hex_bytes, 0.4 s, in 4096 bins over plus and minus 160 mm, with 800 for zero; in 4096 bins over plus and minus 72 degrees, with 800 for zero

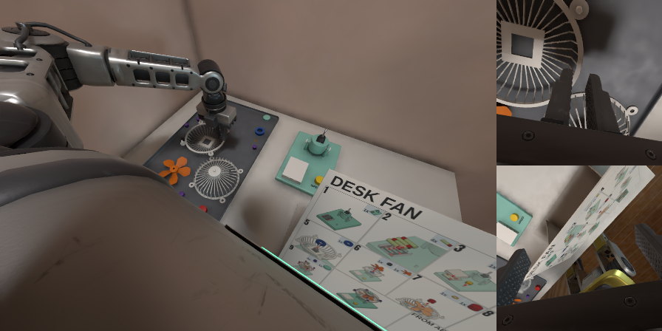R 380 55 28, 0 100 0, 38 0 -92, 110. L -96 434 407, 0 100 0, 91 0 -41, 16. Base. Head 32 57. Camera 511, 0 84 54, 100 0 0

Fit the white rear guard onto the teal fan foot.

8008008008008008000007FC7F88C0800800800DBC800800800800800
